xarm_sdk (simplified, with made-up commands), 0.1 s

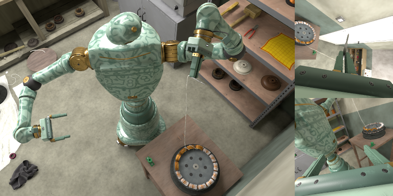R 350 -345 320, -22 96 -18, 97 20 -13, 110. L 362 272 719, 78 -29 -56, 28 -63 72, 7. Base. Camera 809 109 1380, -48 -1 -88, 6 100 -5
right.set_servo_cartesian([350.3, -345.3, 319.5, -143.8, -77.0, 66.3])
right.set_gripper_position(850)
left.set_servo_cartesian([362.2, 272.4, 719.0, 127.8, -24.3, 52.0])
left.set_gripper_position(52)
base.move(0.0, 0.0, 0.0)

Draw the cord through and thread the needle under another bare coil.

right.set_servo_cartesian([350.4, -345.2, 319.5, -143.7, -77.0, 66.2])
left.set_servo_cartesian([362.4, 269.8, 683.3, 132.4, -23.2, 51.2])
left.set_gripper_position(0)
